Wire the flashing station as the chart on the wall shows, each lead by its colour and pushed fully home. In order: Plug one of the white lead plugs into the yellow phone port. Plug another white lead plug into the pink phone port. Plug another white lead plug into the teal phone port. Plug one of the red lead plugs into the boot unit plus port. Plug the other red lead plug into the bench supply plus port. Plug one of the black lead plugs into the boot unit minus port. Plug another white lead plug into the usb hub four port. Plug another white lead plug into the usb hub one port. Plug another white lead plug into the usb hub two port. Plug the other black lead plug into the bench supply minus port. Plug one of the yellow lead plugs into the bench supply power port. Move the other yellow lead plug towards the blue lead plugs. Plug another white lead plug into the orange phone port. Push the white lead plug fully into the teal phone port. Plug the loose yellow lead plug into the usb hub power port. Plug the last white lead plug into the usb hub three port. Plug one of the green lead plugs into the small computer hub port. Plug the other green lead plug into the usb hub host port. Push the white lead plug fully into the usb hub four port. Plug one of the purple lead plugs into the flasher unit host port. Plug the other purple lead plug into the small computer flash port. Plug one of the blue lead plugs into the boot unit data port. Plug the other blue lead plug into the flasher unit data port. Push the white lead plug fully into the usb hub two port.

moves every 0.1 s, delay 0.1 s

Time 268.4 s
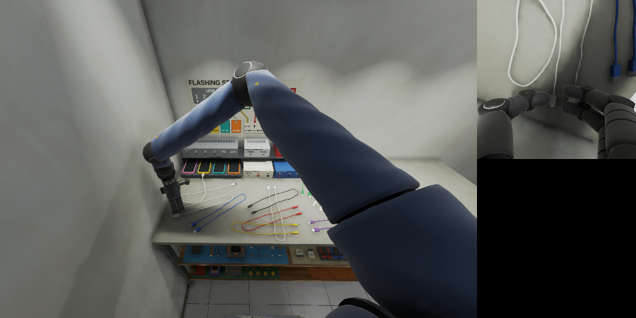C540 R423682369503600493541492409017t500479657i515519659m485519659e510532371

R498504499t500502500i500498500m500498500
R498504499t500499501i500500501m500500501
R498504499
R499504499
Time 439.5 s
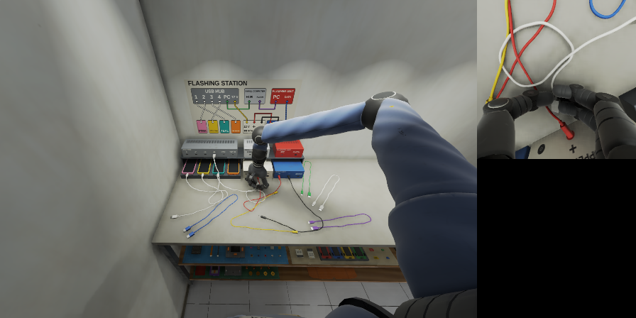C540 R527688407500600500420500559001t500484659i515503659m485514659e614551369

R482497493500505500500e488501507
R484502494500504500500e488504505
R490505495e493507503
R496503497500501500500t500507495i500500498m500496498
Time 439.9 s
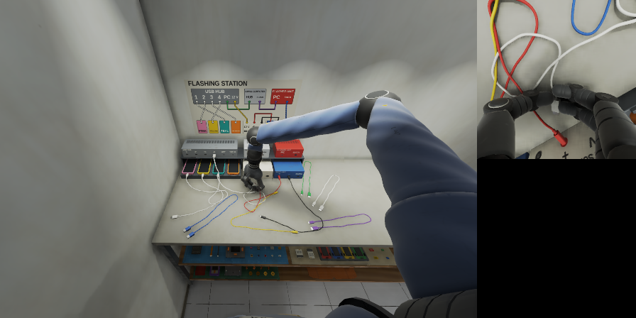C540 R521687405500600500423500564001t500484659i515502659m485514659e609551371

Rt500498498i500512501m500503501
Rt500493499i500518501m500508501
Rt500492500i500517501m500508501
Rt500493501m500506501
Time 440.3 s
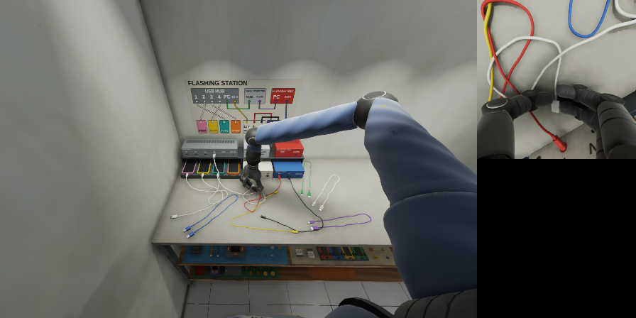C540 R520688404500600500424500565009t500482658i515512659m485517659e609552371

R499498499t500497500i500504500
Ri500501500m500501500
hold
hold
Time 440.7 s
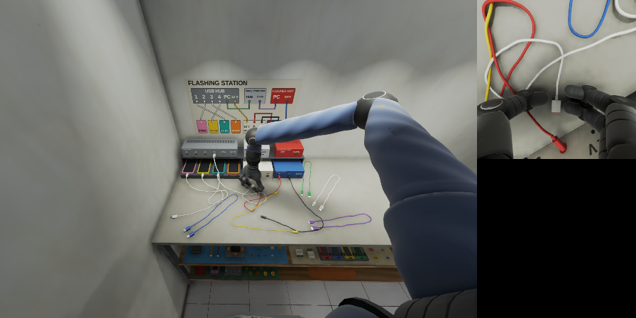C540 R520688404500600500424500565024t500476658i515522660m485523660e609552371

Rm500499500
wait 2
R498499499500497500500
R498500499500495500500t500504500i500496500m500496500
Rt500505500i500495500m500495500
